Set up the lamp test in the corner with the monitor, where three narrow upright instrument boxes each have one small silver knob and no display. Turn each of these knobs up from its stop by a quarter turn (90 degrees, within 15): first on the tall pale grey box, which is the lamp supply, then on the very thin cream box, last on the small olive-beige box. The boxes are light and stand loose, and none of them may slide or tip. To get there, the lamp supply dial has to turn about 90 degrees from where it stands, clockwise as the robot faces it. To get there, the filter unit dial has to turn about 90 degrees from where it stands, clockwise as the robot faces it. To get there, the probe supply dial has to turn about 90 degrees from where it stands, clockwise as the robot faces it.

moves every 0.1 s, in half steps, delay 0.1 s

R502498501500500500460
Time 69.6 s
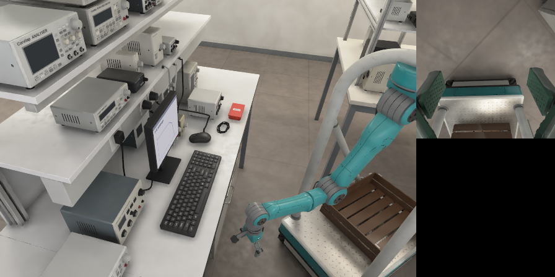C539 R553794421500600500451500587096

R500488506501500503460
R498472516502502505460
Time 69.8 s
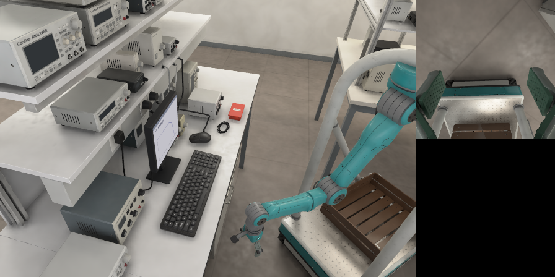C539 R553794421500600500451500587096

R495452528505502510500
R492436538507502516500
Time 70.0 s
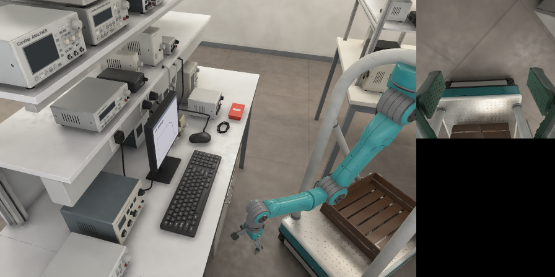C539 R553791423498600501451498587096

R492422544508504518460
R491412550508504518460
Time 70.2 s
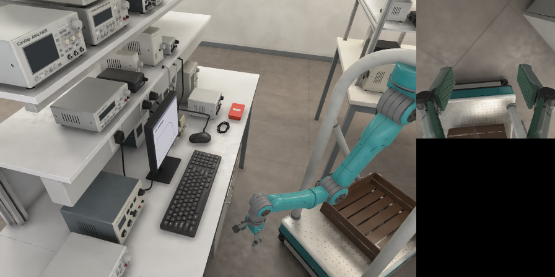C539 R552782428490599504453492588066

R492406553510502519500
R491404552510504519500
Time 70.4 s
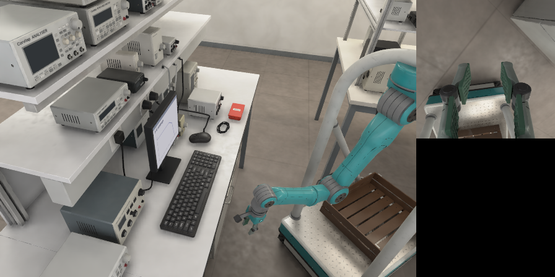C539 R551772434483598507455486588036

R488406553507504520500
R485406556507504520500
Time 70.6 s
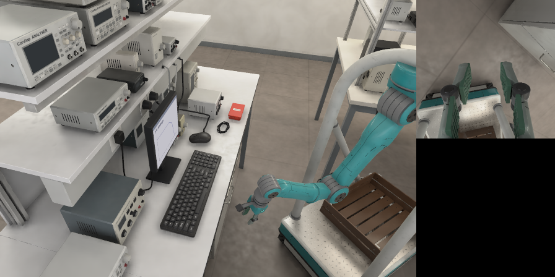C539 R550762439476597510457480588036

R483408556508504518500
R478408556508504518500
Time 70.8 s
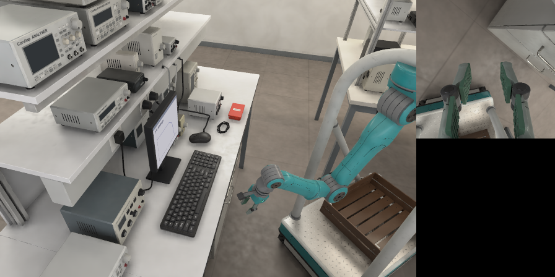C539 R548752445469594513460475588036

R475410559508504518500
R473412558508506518500
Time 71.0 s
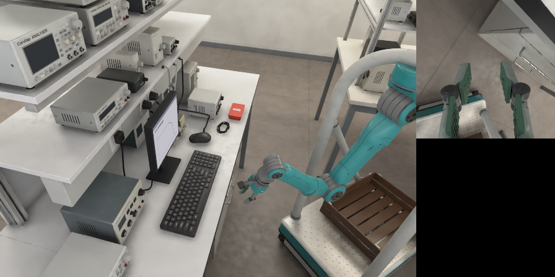C539 R545742452463591516463470588036

R469412559508506518500
R466416560508504518500
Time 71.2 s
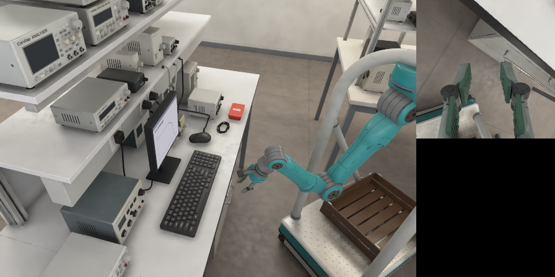C539 R543735457458589518466466588036

R463418563508504518500
R461420562508504518500
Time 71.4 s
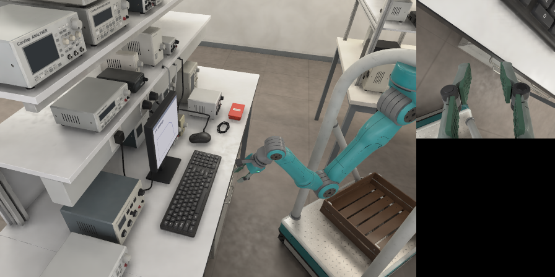C539 R539726463453586521470462587036

R458420563507504516500
R456422563507504516500
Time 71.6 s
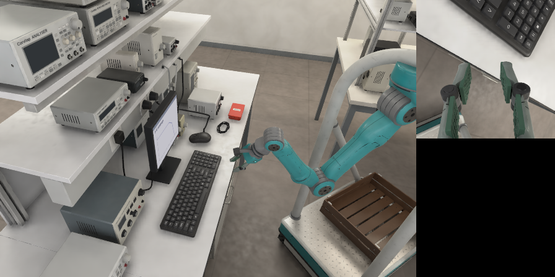C539 R533715472446581525475456586036

R456424564509504516500
R456424564509504516500
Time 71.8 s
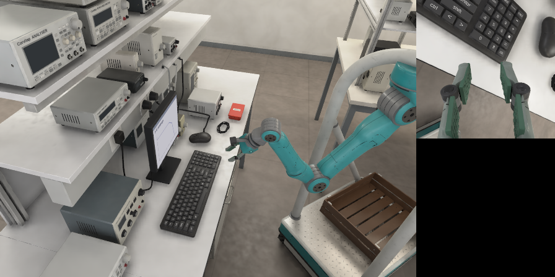C539 R528706479443577528478453586036

R456424564509504516500
R456426564508504514500
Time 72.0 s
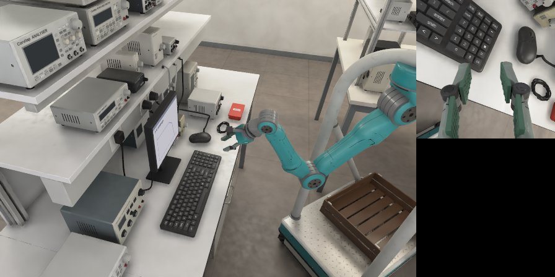C539 R523698486439573531483449584036

R454428564508504514500
R453426566509504514500
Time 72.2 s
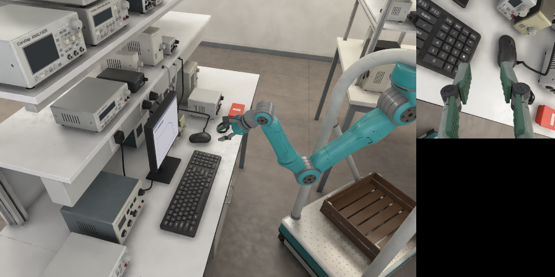C539 R518690493436569534486446583036

R453428566509504514500
R453428566507502516500
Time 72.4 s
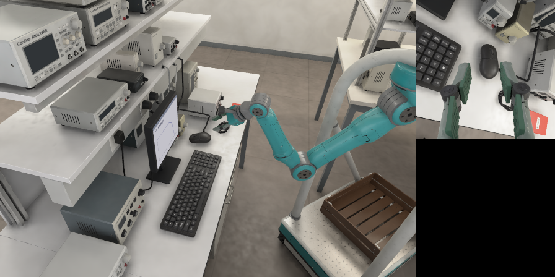C539 R512682501433564537490443581036

R454426564507502516500
R454426564509504514500
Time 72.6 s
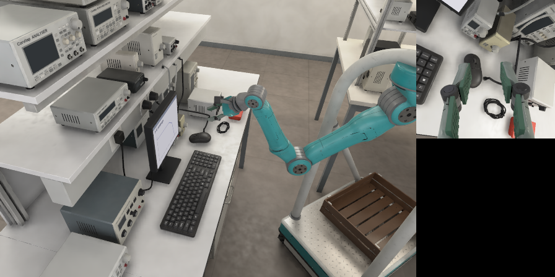C539 R508677506431561539493441580036

R454426564509504514500
R456426564509502516500
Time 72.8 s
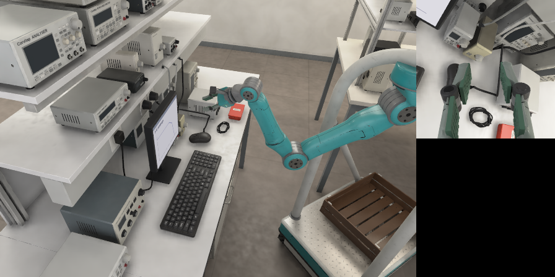C539 R501667515428555543498437578036

R456426564507502516500
R455426562507502516500
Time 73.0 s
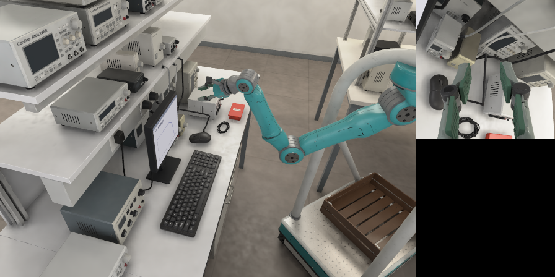C539 R496659523426549545502435576036

R456424563509502516500
R456424563509502516500
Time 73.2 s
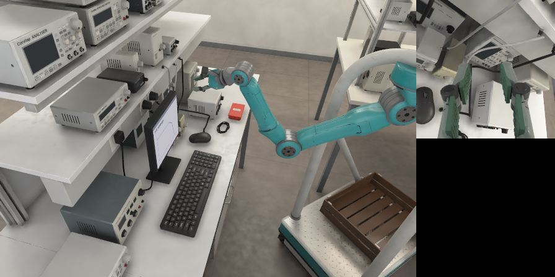C539 R491650530424544547507433574036

R456424563507502516500
R458424563507504516500
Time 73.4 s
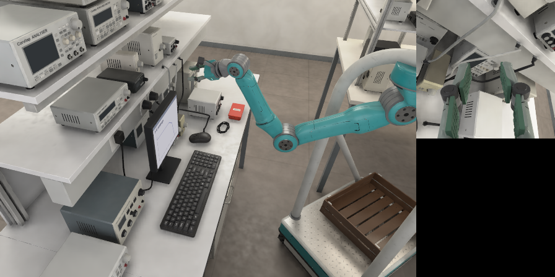C539 R487644535422540548510432572036

R461426558507504516500
R465432551507502516500
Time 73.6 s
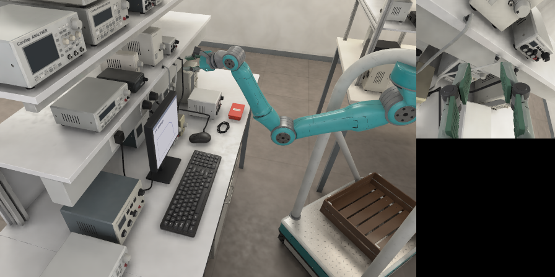C539 R482636543421534551515431570036

R473444541506500513500
R481460531505500510500
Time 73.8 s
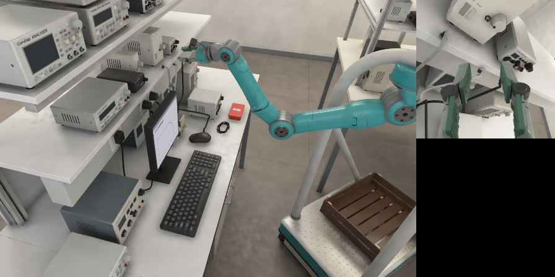C539 R477627550420528553520429568036

R489476517
R496488505
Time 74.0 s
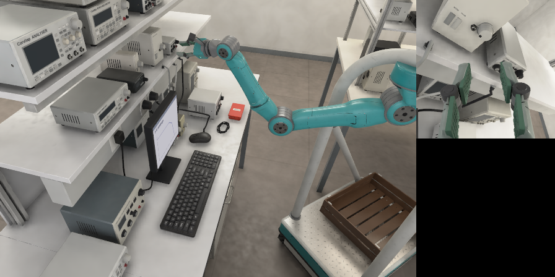C539 R475624553419525553522429567036

hold
hold
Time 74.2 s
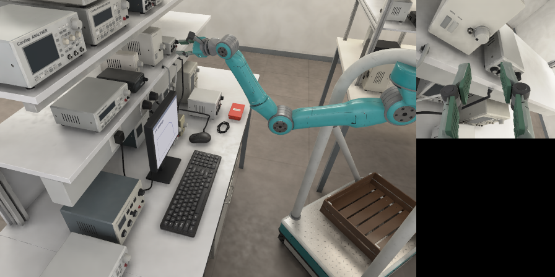C539 R474623554419525553522429567036

R504498500
hold
hold
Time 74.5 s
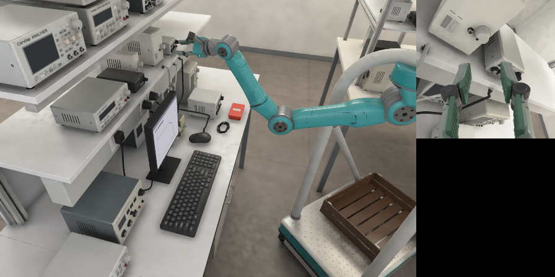C539 R474623554419524553522429567036

R507494498
hold
hold
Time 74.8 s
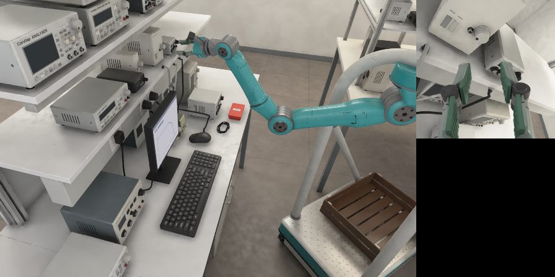C539 R475623554419524553522429567036

hold
R480500507
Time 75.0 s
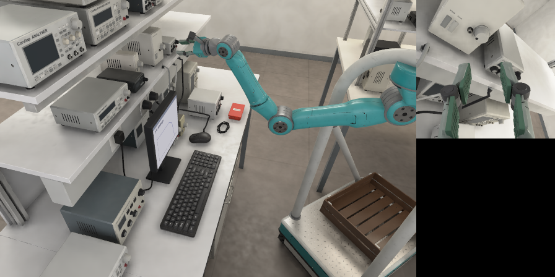C539 R475623553419524553522429567036

R456504515
R445506520
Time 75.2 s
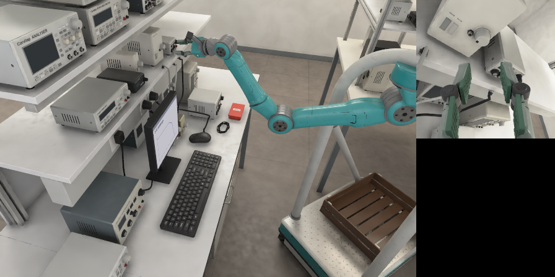C539 R473623554419525553522429567036

R447506520
R454504519
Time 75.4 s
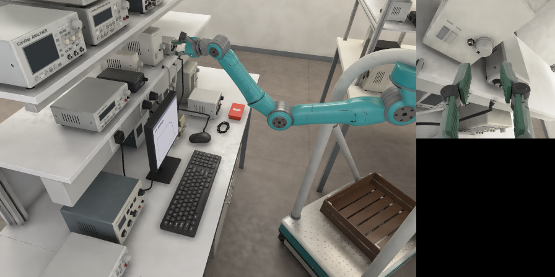C539 R465625557419525553522429567036

R464502516
R476498512
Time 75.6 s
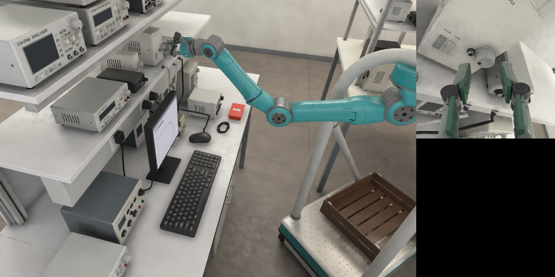C539 R460625559419525553522429567036

R488498508
R497496503
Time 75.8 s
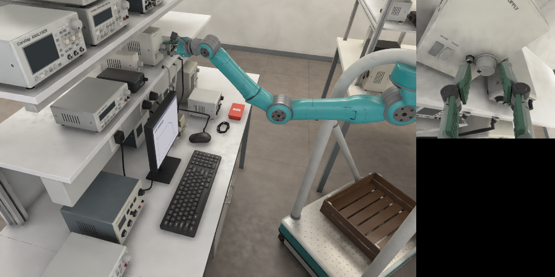C539 R457626561419525553522429567036

hold
hold
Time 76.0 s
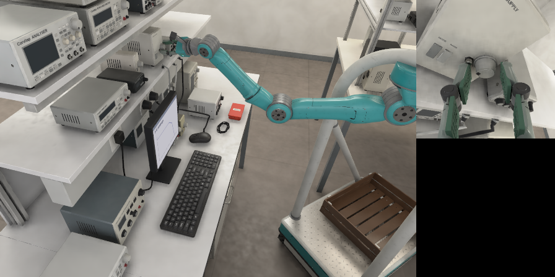C539 R456626561419525553522429567036

hold
R505496498502500501484
hold
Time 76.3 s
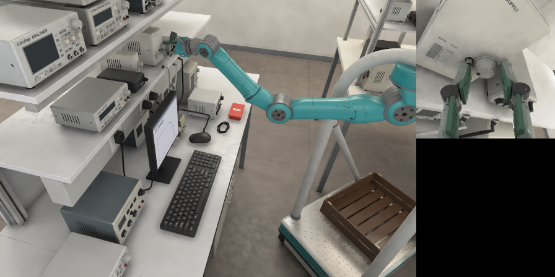C539 R456626561419524553522429567036

R503496499
hold
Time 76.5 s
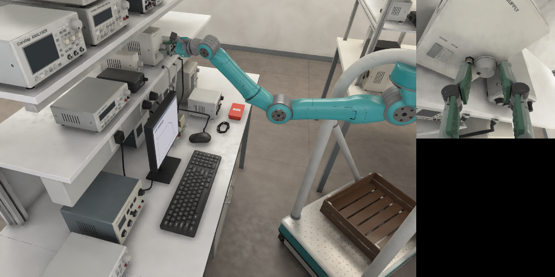C539 R456626561419524553522429566029

hold
R503496499499500502495
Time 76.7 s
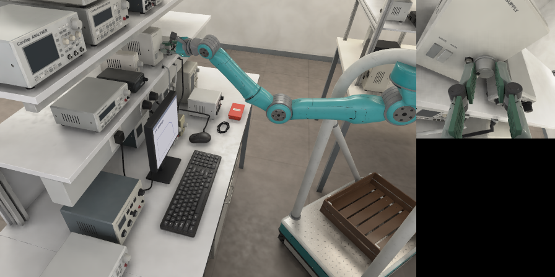C539 R456626561419524553522429566023

hold
R503496499500500500500
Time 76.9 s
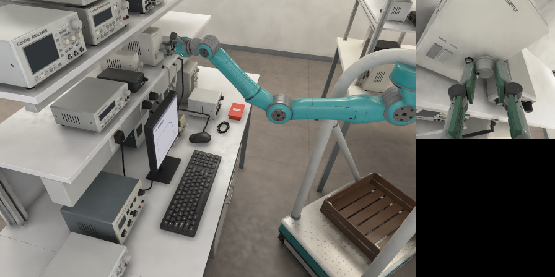C539 R456626561419524553523429567023

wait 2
R503496499493500502500
R503496497487500506500
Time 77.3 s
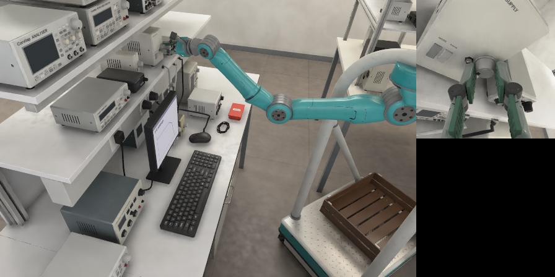C539 R456626561419524553523429567023

R503496497480500507500
R503496497476500508500
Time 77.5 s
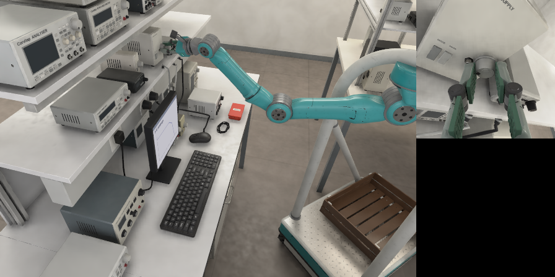C539 R456626561418525552524433570023

R504496500470500510500
R504496500465500512500
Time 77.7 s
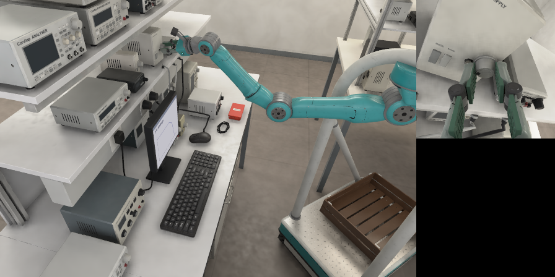C539 R456626561417528549527443578023

R504496500465500512500
R503496499465500512500
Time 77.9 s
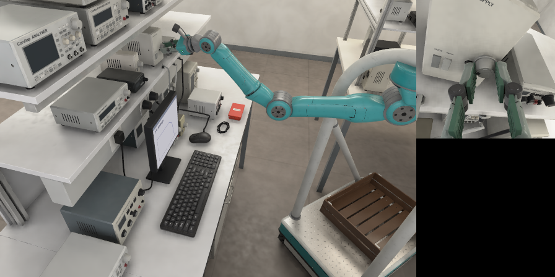C539 R456626561416530545529455585023

R503496499465500512500
R503496499465500512500
